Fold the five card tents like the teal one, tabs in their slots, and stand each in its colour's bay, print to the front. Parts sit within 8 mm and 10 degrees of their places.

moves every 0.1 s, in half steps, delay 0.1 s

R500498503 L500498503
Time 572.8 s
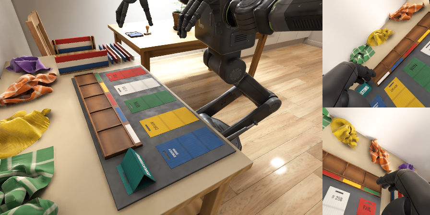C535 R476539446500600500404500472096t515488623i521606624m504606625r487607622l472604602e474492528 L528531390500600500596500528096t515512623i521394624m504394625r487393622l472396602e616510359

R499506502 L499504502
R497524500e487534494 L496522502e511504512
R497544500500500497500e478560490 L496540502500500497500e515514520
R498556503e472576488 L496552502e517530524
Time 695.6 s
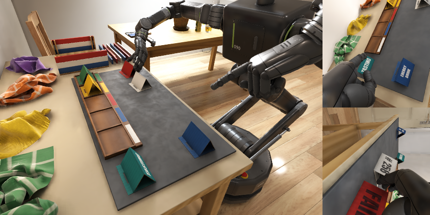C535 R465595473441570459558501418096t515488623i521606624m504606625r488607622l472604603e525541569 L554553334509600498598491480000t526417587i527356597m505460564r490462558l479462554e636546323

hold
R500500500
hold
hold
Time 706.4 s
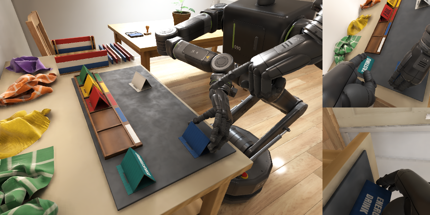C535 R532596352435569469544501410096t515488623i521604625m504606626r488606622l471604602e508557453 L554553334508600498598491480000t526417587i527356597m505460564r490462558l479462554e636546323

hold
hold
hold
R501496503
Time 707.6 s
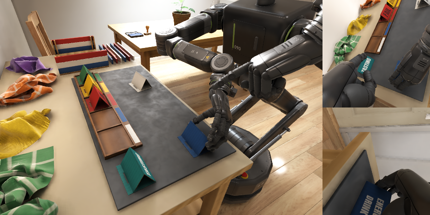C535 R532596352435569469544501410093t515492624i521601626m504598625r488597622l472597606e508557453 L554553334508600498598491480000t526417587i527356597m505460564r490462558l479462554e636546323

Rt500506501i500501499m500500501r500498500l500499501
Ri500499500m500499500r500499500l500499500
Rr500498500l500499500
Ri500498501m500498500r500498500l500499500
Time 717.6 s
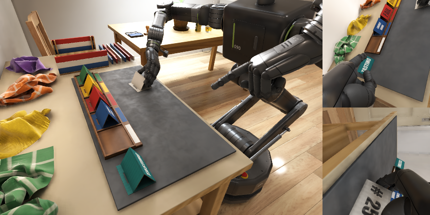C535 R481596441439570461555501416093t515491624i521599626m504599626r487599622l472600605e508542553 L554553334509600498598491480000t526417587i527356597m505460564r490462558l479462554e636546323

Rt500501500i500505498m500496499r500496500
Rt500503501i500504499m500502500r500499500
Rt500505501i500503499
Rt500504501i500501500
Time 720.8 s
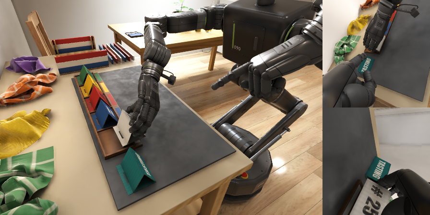C535 R477589355436570467547502412090t515495625i521602626m504598626r487596622l472596606e496546469 L554553334509600498598491480000t526417587i527356597m505460564r490462558l479462554e636546323

R455496482
R479496493
hold
hold
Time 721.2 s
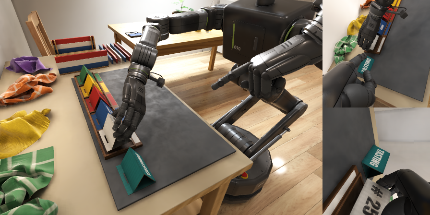C535 R471588352436569467547502412090t515495625i521602626m504598626r487596622l472596606e498546466 L554553334508600498598491480000t526417587i527356597m505460564r490462558l479462554e636546323

hold
R498498504
R500500504
R502508505499502502500e500498500
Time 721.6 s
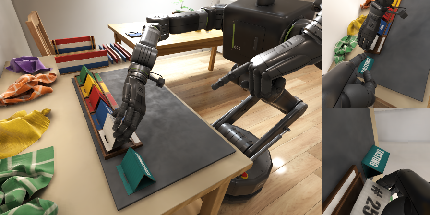C535 R471588352436569467547501412090t515495625i521602626m504598626r487596622l472596606e498546466 L554553334508600498598491480000t526417587i527356597m505460564r490462558l479462554e636546323

R504516509498502504500e499504502
R503518506
R504518505
R503514504
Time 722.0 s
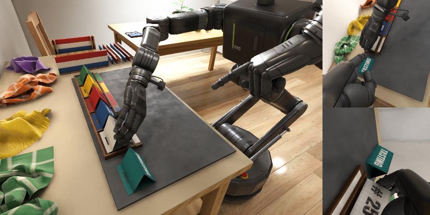C535 R472592353435568467546501411090t515495625i521602626m504598626r487596622l472596606e498547467 L554553334508600498598491480000t526417587i527356597m505460564r490462558l479462554e636546323

R503510504
Ri500498500
hold
R501498503
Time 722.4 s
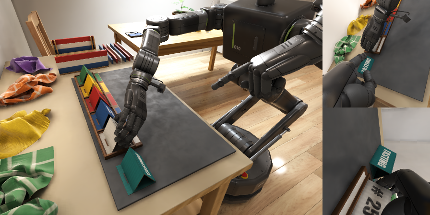C535 R472593353435568467546501411090t515494625i521600626m504598626r487596622l472596606e498548467 L554553334508600498598491480000t526417587i527356597m505460564r490462558l479462554e636546323

hold
Ri500501500
hold
hold
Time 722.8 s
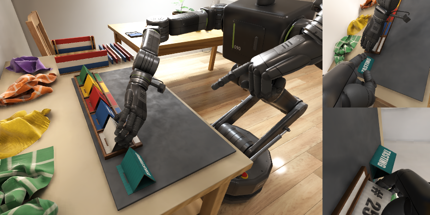C535 R472594353435568467546501411091t515494625i521601626m504598626r487596622l472596606e498548467 L554553334509600498598491480000t526417587i527356597m505460564r490462558l479462554e636546323

R501498503
hold
hold
Rt500501500
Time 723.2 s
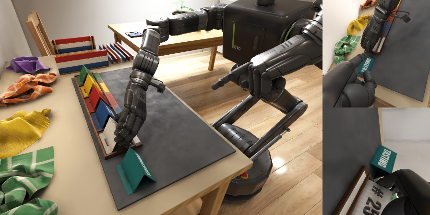C535 R471594353435568467546501411090t515494625i521602626m504598626r487596622l472596606e498548467 L554553334508600498598491480000t526417587i527356597m505460564r490462558l479462554e636546323

R501496503t500499500i500499500
R501494503i500501500m500501500r500501500l500501500
Rt500498499i500502499m500502500r500502500l500502499
R501494503i500503499m500503500r500503500l500502499
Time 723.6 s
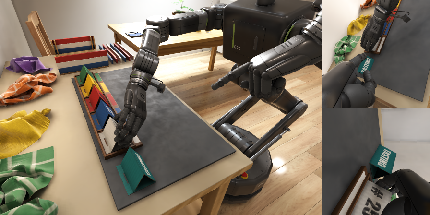C535 R471593353435568467546502411093t515492624i521601626m504599626r487597622l472597606e498548467 L554553334508600498598491480000t526417587i527356597m505460564r490462558l479462554e636546323

R503494504t500499500
R504494502i500503499l501500500
R502494501
R502494501l500499501
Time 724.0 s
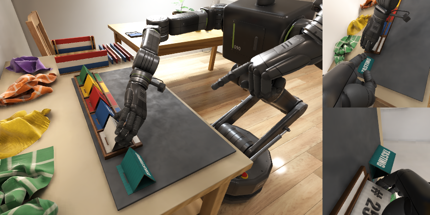C535 R472593353435568467546502411095t515491624i521601626m504601626r487599622l473598605e498548467 L554553334508600498598491480000t526417587i527356597m505460564r490462558l479462554e636546323

R502492501
R507490504l499501500
R513486505
R521480507m500502500r500502500
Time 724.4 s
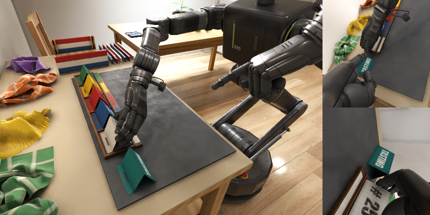C535 R473591353435568467546502411095t515491624i520601626m504601626r487599622l472598606e497547467 L554553334508600498598491480000t526417587i527356597m505460564r490462558l479462554e636546323

R529472509t500499500m500503500r500506500l500502499
R540462519t500498499l500504498
R550456534m500502499l500506497
R557464563i501503499l500504498
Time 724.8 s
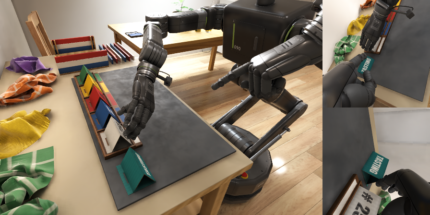C535 R480585356434568467547501411096t515489623i520601626m504604626r487605622l472602604e496544471 L554553334508600498598491480000t526417587i527356597m505460564r490462558l479462554e636546323

R558480586e476492573
R556494602e477500583
R554500605i500503499e482504583
R553504607
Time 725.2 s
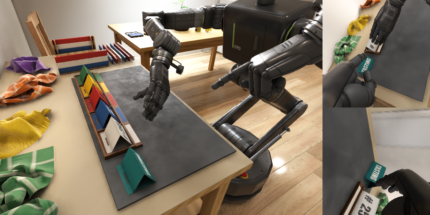C535 R492583377434568466547501411096t515489623i521602625m504604625r487605622l472604603e491544487 L554553334508600498598491480000t526417587i527356597m505460564r490462558l479462554e636546323

R553504607
R553502607
R554504610
R553504607
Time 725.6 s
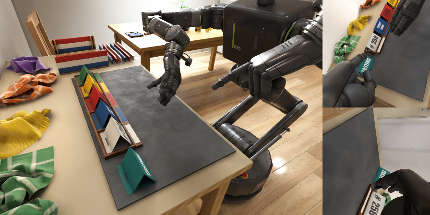C535 R502584397434568466547501411096t515490623i521603625m504604625r487605622l472604603e490546503 L554553334508600498598491480000t526417587i527356597m505460564r490462558l479462554e636546323

R550504600e506504576
R541502584e507500561
R530502562e507500545
R516502534e504502525
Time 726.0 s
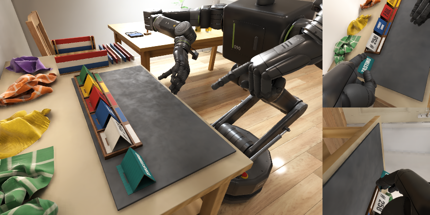C535 R509584411434568466547501411096t515490623i521603625m504604625r487605622l472604603e491547516 L554553334508600498598491480000t526417587i527356597m505460564r490462558l479462554e636546323

Re502500508
hold
hold
hold
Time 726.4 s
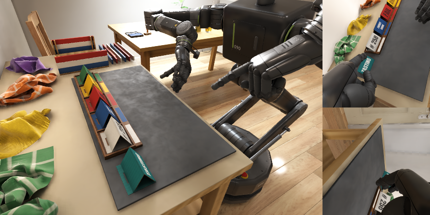C535 R510584412435568467546501411096t515490623i521603625m504604625r487605622l472604603e491547517 L554553334509600498598491480000t526417587i527356597m505460564r490462558l479462554e636546323

hold
hold
hold
hold
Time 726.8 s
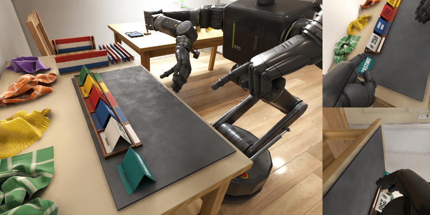C535 R510584412435568467546501411096t515490623i521603625m504604625r487605622l472604603e491547517 L554553334508600498598491480000t526417587i527356597m505460564r490462558l479462554e636546323

hold
hold
hold
hold
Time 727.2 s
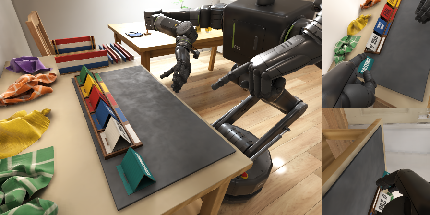C535 R510584412435568467546501411096t515490623i521603625m504604625r487605622l472604603e491547517 L554553334508600498598491480000t526417587i527356597m505460564r490462558l479462554e636546323

hold
hold
hold
hold
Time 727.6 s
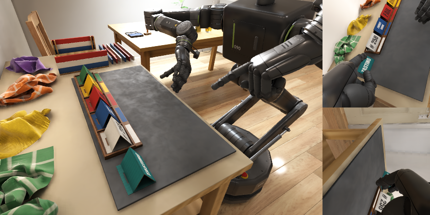C535 R510584412435568467546501411096t515490623i521603625m504604625r487605622l472604603e491547517 L554553334508600498598491480000t526417587i527356597m505460564r490462558l479462554e636546323

done
